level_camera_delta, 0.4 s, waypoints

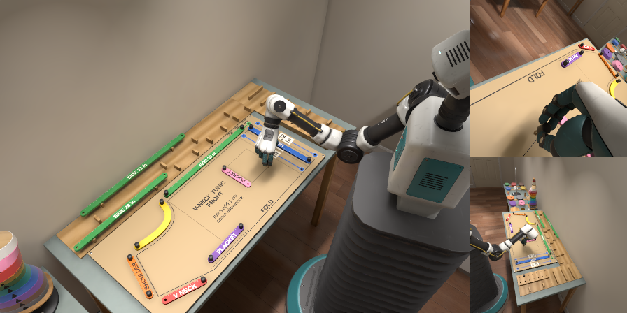R 134 1171 1020, 0 100 -3, -32 -3 -95, 9, tips 15 35 124, 23 59 125, 6 59 125, -10 43 56, -22 42 51. Base. Camera 1248, 0 75 66, 100 0 0

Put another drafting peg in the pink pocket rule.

R425505445500483501491t500509497i499495499m500495498r500501499l501499501
